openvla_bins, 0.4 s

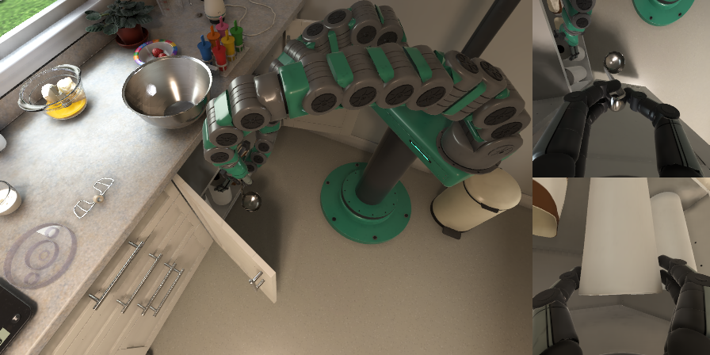R -242 10 1378, -74 35 58, 2 87 -49, 101, tips 0 -61 146, 12 56 146, -12 59 147. L -78 10 866, 16 40 90, 79 50 -36, 0, tips 0 9 144, 12 -8 145, -12 -8 146. Camera 1395, -4 -50 -87

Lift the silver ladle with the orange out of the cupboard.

120 128 129 127 121 131 172 128 127 128 128 128 128 128 128 128 128 128 128 128 128 128 0 128 128 128 128 128 128 128 128 128
